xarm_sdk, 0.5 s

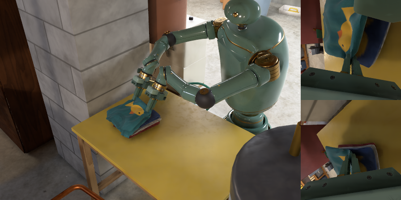R 660 -76 108, 49 18 -85, -80 -30 -52, 7. L 613 45 106, 49 18 -86, -80 -30 -52, 6. Base. Camera 884 1342 1098, -17 -80 -58, -97 23 -3
right.set_servo_cartesian([660.3, -75.9, 108.1, -148.7, -0.3, -69.4])
right.set_gripper_position(53)
left.set_servo_cartesian([613.2, 44.5, 105.7, -148.8, -0.2, -69.7])
left.set_gripper_position(48)
base.move(0.0, 0.0, 0.0)

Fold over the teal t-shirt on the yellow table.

right.set_servo_cartesian([632.5, -80.0, 93.1, -151.0, -0.2, -69.1])
right.set_gripper_position(36)
left.set_servo_cartesian([584.4, 39.8, 91.6, -151.0, -0.1, -69.1])
left.set_gripper_position(37)
base.move(-0.2, -0.1, 0.0)
